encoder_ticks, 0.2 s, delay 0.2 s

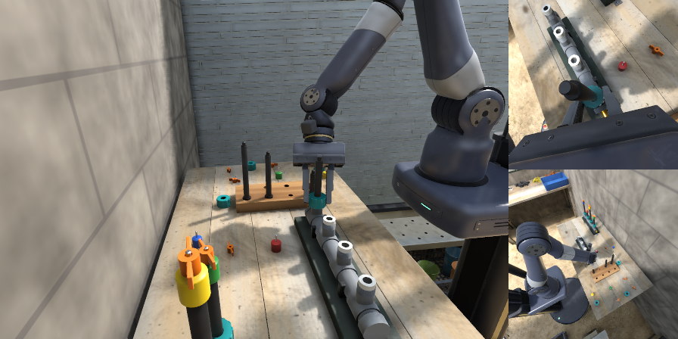R joints 3 34 109 54 43 59, 449 102 94, 14 54 -83, 97 -25 0, 37. Torso joints 514. Base. Camera 628 636 401, -7 -92 -39, -99 10 -4
2082,2439,3286,2657,2537,2723,37,514,0,0,2048

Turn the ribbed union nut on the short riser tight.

2085,2450,3265,2627,2569,2704,28,514,0,0,2048
